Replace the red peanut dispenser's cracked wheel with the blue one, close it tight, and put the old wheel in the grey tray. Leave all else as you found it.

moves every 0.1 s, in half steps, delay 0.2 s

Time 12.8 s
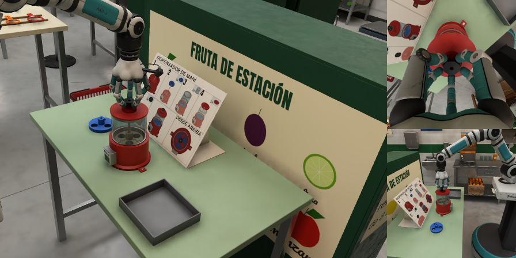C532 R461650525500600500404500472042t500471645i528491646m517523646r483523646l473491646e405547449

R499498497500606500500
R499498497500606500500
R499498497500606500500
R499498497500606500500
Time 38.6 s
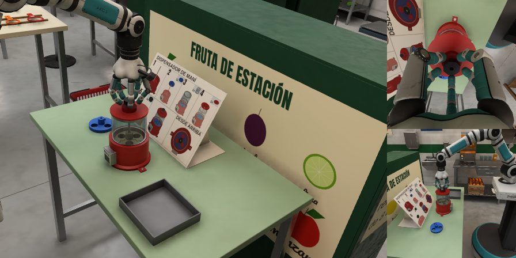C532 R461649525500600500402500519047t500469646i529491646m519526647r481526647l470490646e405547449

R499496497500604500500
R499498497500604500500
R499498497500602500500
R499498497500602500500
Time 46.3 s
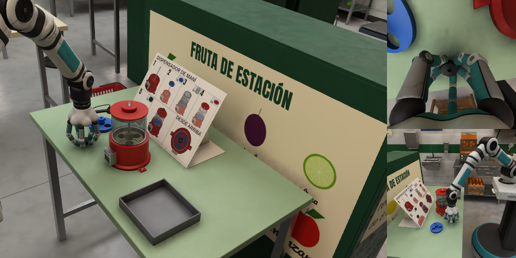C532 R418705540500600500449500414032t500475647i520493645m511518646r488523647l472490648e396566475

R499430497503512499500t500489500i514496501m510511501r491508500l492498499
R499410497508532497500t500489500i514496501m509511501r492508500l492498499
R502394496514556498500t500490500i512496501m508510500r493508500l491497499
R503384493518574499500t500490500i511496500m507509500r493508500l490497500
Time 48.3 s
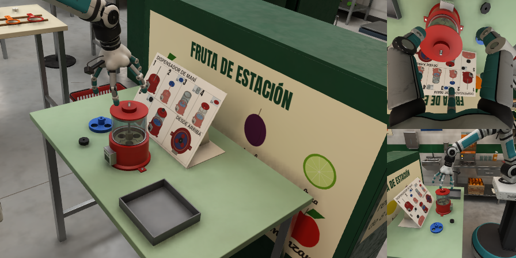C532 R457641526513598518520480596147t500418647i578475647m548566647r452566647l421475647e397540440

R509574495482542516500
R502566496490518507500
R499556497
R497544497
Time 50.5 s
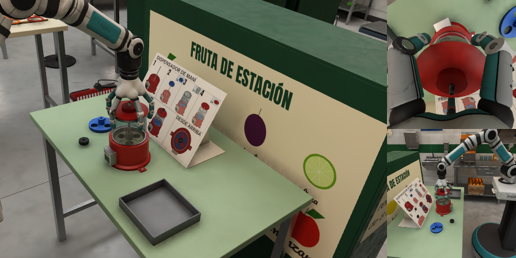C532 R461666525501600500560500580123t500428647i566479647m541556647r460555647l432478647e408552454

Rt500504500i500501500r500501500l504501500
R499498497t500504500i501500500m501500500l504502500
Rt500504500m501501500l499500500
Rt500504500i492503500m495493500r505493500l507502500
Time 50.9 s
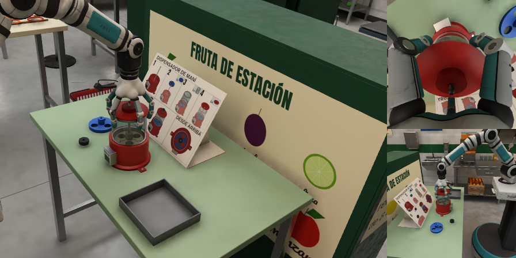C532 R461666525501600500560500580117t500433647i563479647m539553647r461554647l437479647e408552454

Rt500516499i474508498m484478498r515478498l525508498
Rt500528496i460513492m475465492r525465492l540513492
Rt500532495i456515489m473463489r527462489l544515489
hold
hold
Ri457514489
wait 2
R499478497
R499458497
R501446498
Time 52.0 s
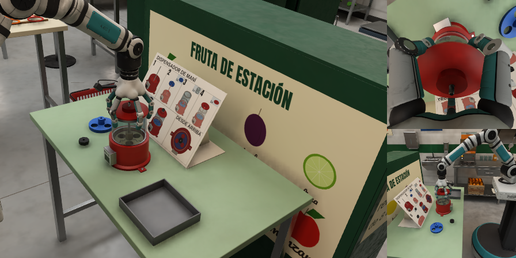C532 R461666525501600500560500580111t500436646i560480647m537551647r463552647l439480647e408552454

R501442498
R501440498
R499434497
R500418496
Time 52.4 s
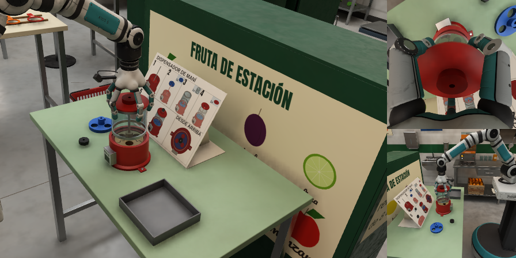C532 R461655525501600500560500580111t500436646i560480647m537551647r463552647l439480647e406548450

R504398495
R511390490500504500500
R519394487
R529414480500506500500
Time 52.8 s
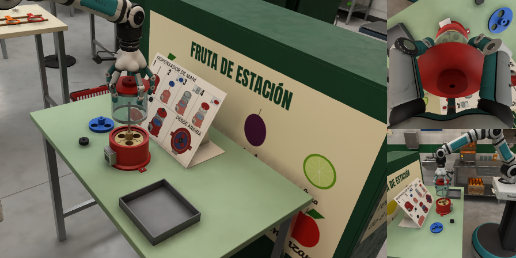C532 R462639525501600500560500580111t500436646i560480647m537551647r463552647l439480647e403545447

R537438477500508500500m473464489r525462489l544515489
R546472473500510500500
R554502468500512500500
R564532461500514500500
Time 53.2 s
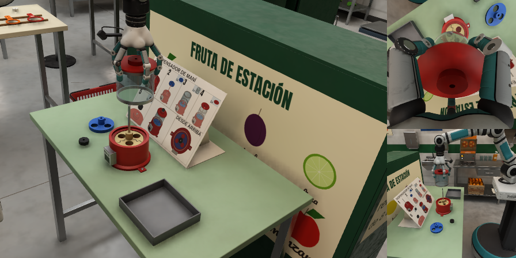C532 R468621521501600500564500577111t500436646i560480647m537551647r462552647l439480647e403543443

R571552456500516500500
R575564453500516500500
R575564453500516500500
R574564455501514498500
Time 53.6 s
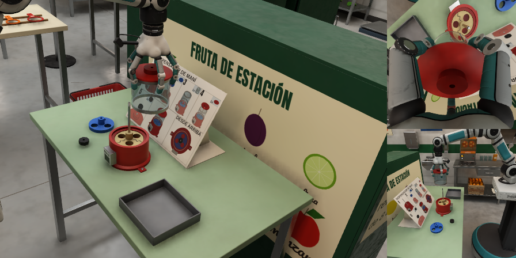C532 R481627514500600500571500570111t500436646i560480647m537551647r462552647l439479647e410547443

R576564455501514498500
R576564455501514498500i457512489m474463489
R574566455500514500500
R571568456500514500500
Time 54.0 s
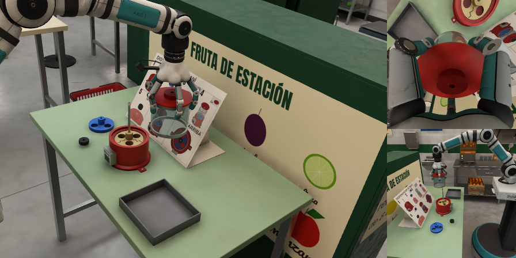C532 R498642505500600500579500562111t500436646i560480647m537551647r462552647l439479647e421553444

R565574459501512498500
R555582466501510498500
R546590473501508498500
R532594479
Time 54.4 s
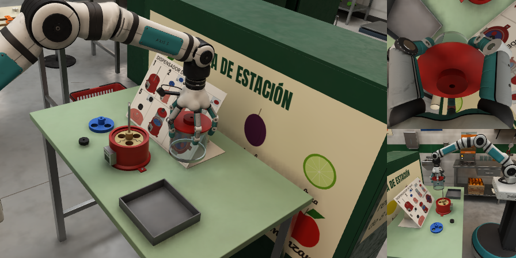C532 R514658496500600500584501554111t500436646i560480647m537551647r462552647l439479647e432564444

R520588485501504498500
R508566493
R501544498
R498528499
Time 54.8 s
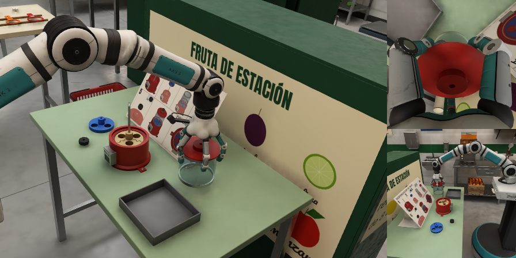C532 R522679492500600500587500550111t500436646i560480647m537551647r462552647l439479647e440575445

R496522498
R499512497
hold
hold
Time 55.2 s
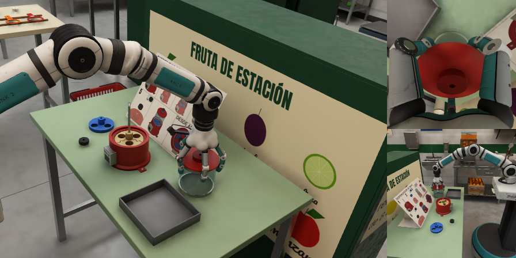C532 R522687492500600500587500549111t500436646i560480647m537551647r462552647l439479647e442579446

R499502497500498500500t500516499i477507498m486481498r513480498l523509498
Rt500501500i500500501m500500501r500500501l500500501
Rt500499500i501500500m501500500r500501500l499500500
Rm501500500
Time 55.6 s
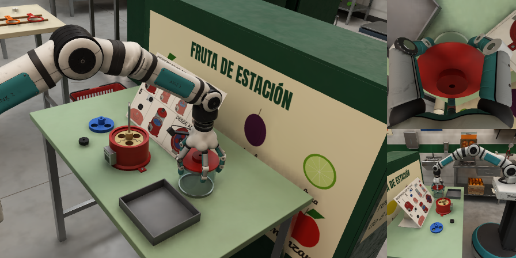C532 R522687492500600500587500550112t500435646i561480647m537551647r462552647l439479647e442580446

R499502497500498500500t500499500m500500499r500500499
R499496497i500499500m500501500r499500500l499500500
R498474499t500496500i504499500m502504500r497503500l496499500
R498450499t500492500i508497500m505507500r495507500l491498500
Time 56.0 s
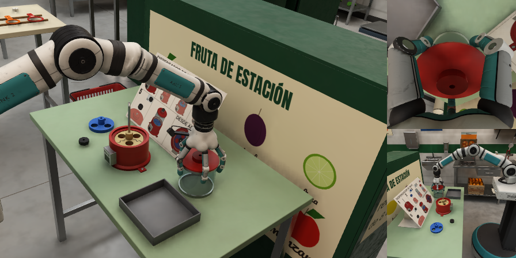C532 R522688492500600500586500550117t500433646i563479647m539553647r461554646l437478647e442580446

R499430497503502499500t500491500i510497500m506508500r494508500l490497500
R495424497503502497500t500491500i510497500m506508500r494508500l490497500
R479424502508500488500l495499500
R458428505512496479500
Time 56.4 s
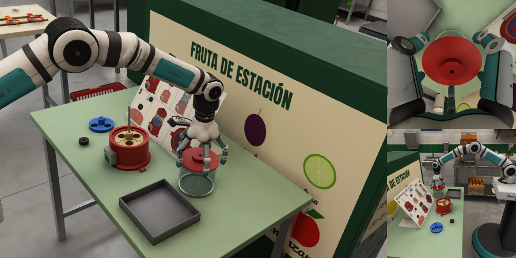C532 R522677492501600501587499550135t500424646i572476647m544561647r455561647l428476647e440575445

R431428510513492477500i501500500r500501500
R412432515512488479500
R399442519511486481500
R394450520511486485500
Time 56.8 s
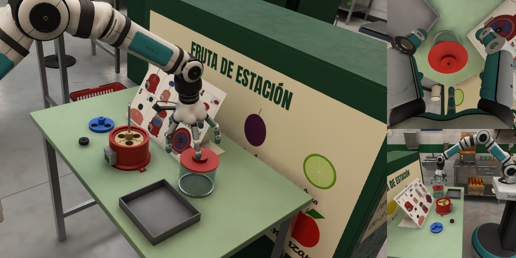C532 R512661494515598509583482552143t500420646i576475647m547564647r453564647l424475647e427557440

R393456521509486489500
R391460521509484491500
R391466522508482493500
R390474524508480493500
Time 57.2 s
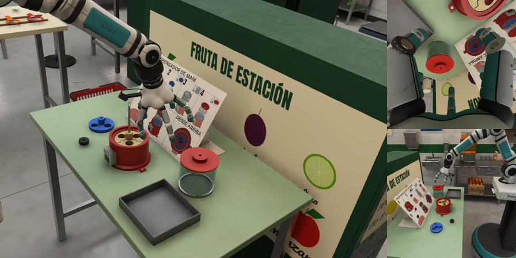C532 R489651499525595519574468559143t500420646i576475647m547564647r453565647l424475647e407541433

R393486528508480493500
R398502530508480493500
R418522530509482495500
R440542530508484497500
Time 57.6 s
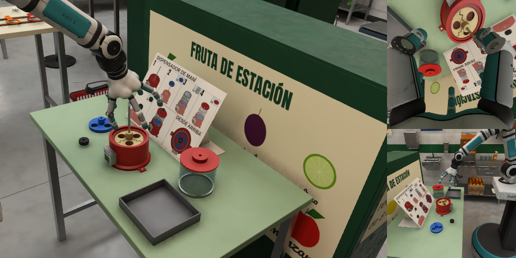C532 R465647505528592528563460567143t500420646i576475647m547564647r453565647l424475647e391534425

R464564530505488498500
R482578529503492497500
R495572524
R504554515
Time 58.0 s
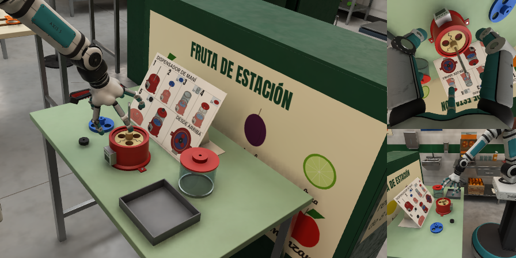C532 R454660513528589536554455571143t500420646i576475647m547564647r453565647l424475647e391535431

R504528506
hold
hold
hold
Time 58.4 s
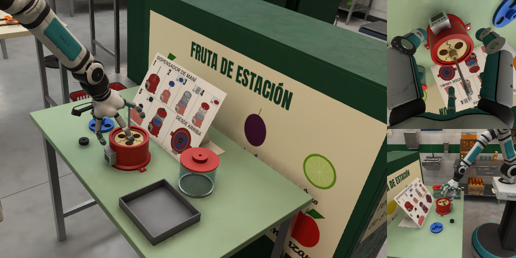C532 R454668516528589536553455571143t500420646i576475647m547564647r453565647l424475647e395538436

Rt500509500i504499500m496494500r504494500l496499500
Rt500527503i516495494m490486502r510486502l484495494
Rt500525503i516495494m490486502r510486502l484495494
Rt500515504i515495493m490486501r510486501l485495493
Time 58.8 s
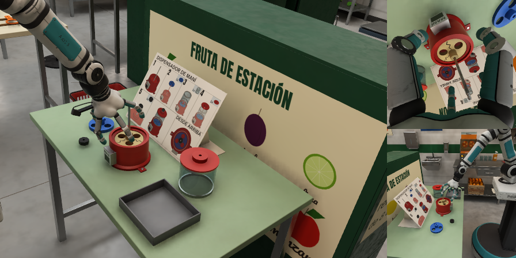C532 R454668516528589536553454571134t500426647i579474647m545561647r456561647l421475647e395538436

Rt500515503i515495492m490487500r510486500l485495492
Rt500515502i514495491m491488499r509488499l486495491
Rt500519499i512496492m493491498r507491498l488496492
Rt500520498i509497494l492497494
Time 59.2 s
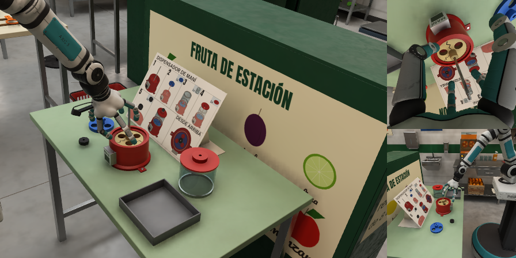C532 R454668515528589536553455571087t500452652i599468638m532544649r469543648l401468638e395538436

Rt500520497i506498496l494498496
Rt500519496i504499497l496499497
Rt500520494l496499498
Rt500519492
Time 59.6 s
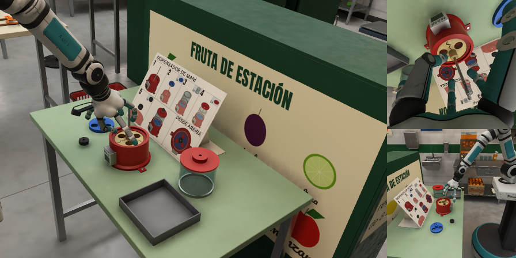C532 R454668516528589536553455571060t500477650i610464630m527537647r474537646l391464631e395538436

R501502498t500516493
R504518502
R508536506
R510550511
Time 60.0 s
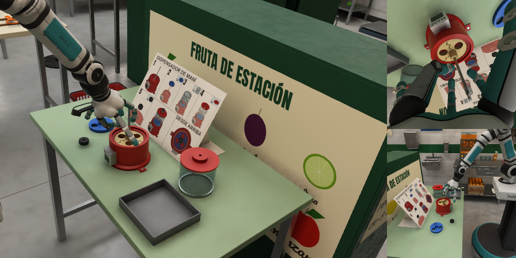C532 R454668516528589536553454571044t500500641i612464629m527537647r474537646l388464629e395538437

R512554512
R510546511
R507534508
R505526504
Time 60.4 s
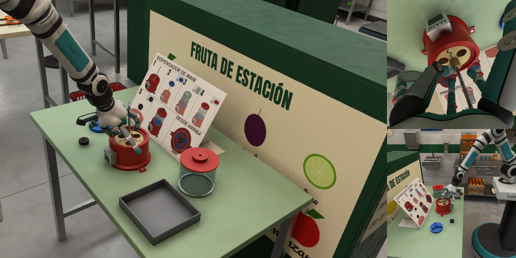C532 R457679519528589536553455571046t500502640i612464629m527537647r474537646l388464630e401543444

R504520502
R502510501
hold
R499498497
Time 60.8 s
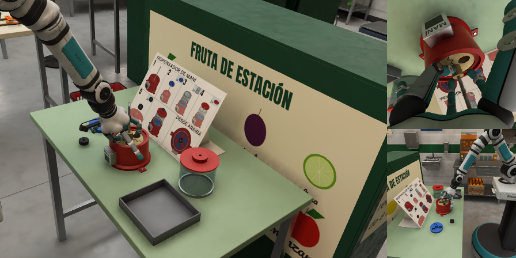C532 R458685520528589536553455571046t500502640i612464629m527537647r474537646l388464630e404547449

hold
Rm494492500r505492500
Rm496494502r504494502
Rm496494502r504494502
Rm496494501r504494502
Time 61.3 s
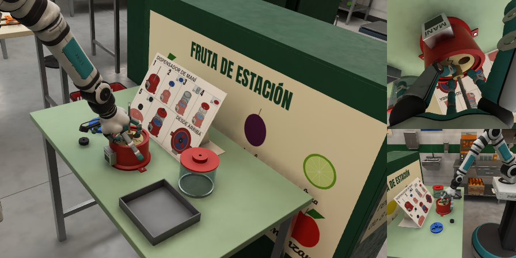C532 R458685520528589536553454571043t500502640i612464629m525535647r475535646l388464630e405547449

Rm494492500r505493500
Rm494491499r506491499
Rm493491498r507491498
Rm492490497r507491498
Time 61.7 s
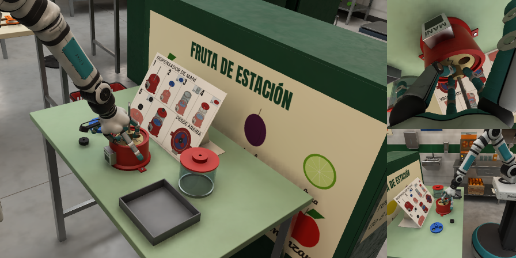C532 R458685520528589536553455571030t500502640i612464629m520527649r480527649l388464630e405547449

Rm493493497r508492497
Rm493497498
Rm494499499r507494497
Rt500499500
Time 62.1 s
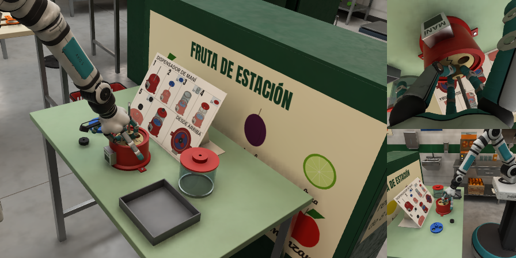C532 R458685520528589536553454571022t500502640i612464629m518520649r482522649l388464630e405547449

Rt500498502
R500496496
R500476496
R499454497
R499434497
R497424497
R500420496
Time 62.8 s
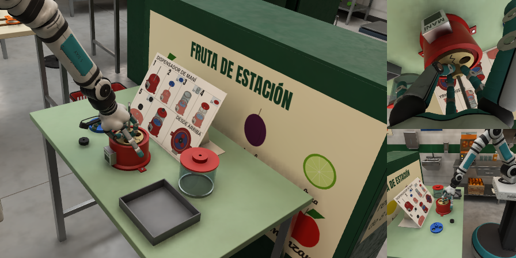C532 R458681520528589536553454571020t500500642i612464629m518521649r482519648l388464630e403545446

R499420497
R499418497
R499418497
R500420496
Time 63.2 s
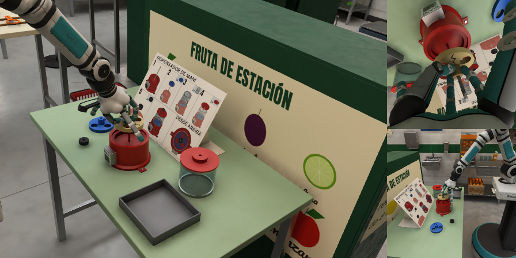C532 R458665520528589536553454571020t500500642i612464629m518522649r482519648l388464630e396539438

R500420496
R500420496
R501420494
R506434483500504500500
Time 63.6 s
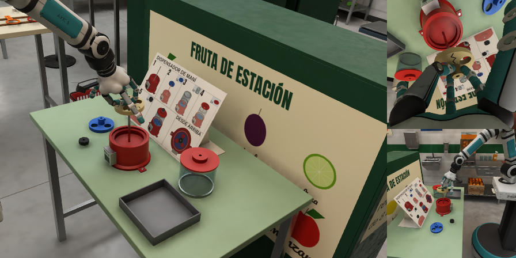C532 R458648520528589536553454571020t500500642i612464629m518521649r483518648l388464630e390534429

R511456467500506500500
R518486447500510500500
R524512429500514500500
R529540417500516500500
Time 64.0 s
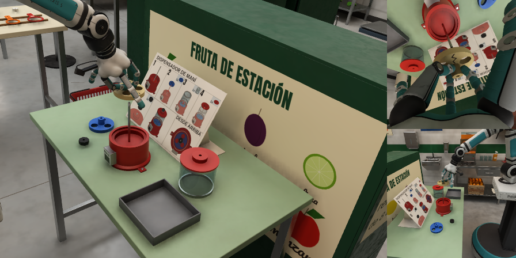C532 R459634517529589535555454570019t500500642i612464629m518521649r483518648l388464630e386532423

R531558409500518500500
R532572407500520500500
R530578410500520500500
R528580411500520500500
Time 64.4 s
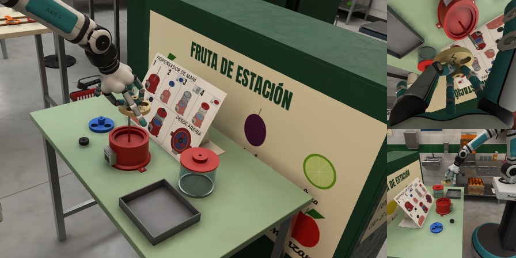C532 R465642500532589532563455563019t500500642i612464629m518521649r483518648l388464630e385531419

R528580411501520498500
R528582414499520497500
R528584416498520499500
R527582422500518500500
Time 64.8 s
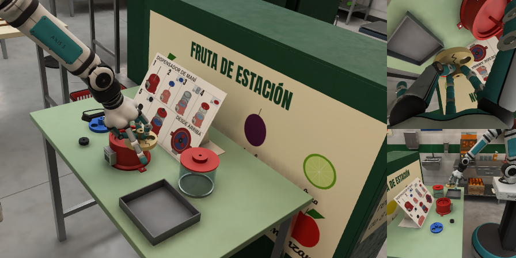C532 R472659481536589528571454553019t500500642i612464629m518521649r483517648l388464630e391532420

R524578429500516500500
R518562447500512500500
R511544466500508500500
R505520480
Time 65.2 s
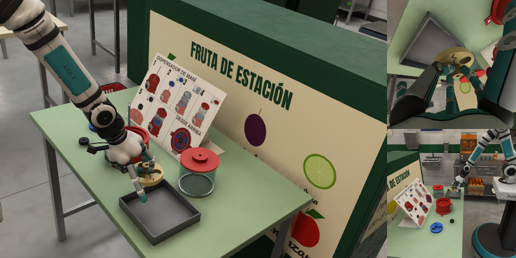C532 R478680464540589521579455542019t500500642i612464629m518521649r483517648l388464630e407538424

hold
R500498496
hold
hold
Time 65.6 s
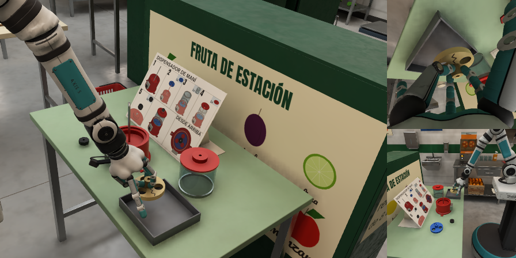C532 R479684461540589521580455540019t500500642i612464629m518521649r483517648l388464630e409539425

R504502495501506498500
R510508492501512498500
R514510489498514499500
R513510491498514499500
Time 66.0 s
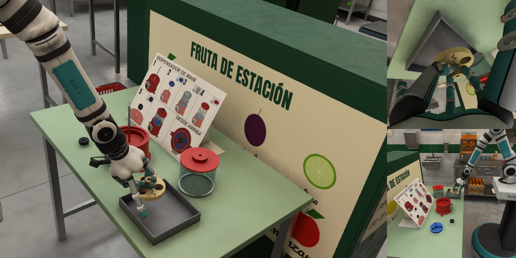C532 R480684461541589520580454539019t500500642i612464629m518521649r483517648l388464630e410540425

R511510490500514500500
R511510490500514500500
R516520485500518500500
R522538481500524500500
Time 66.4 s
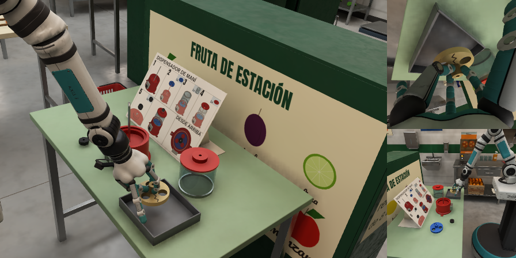C532 R483687459543589516584454531019t500500642i612464629m518521649r483517648l388464630e413542427

R521548483500522500500
R510550492500512500500
R501542498
R498532499
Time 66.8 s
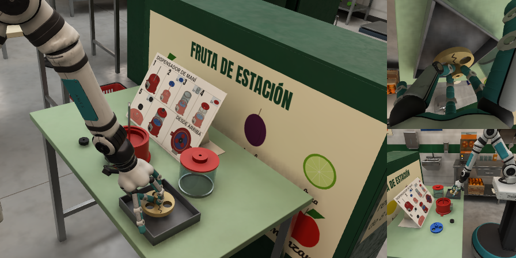C532 R488695456544589509587455518019t500500642i612464629m518521649r483517648l388464630e420547430

R498518499
R499506497
hold
hold
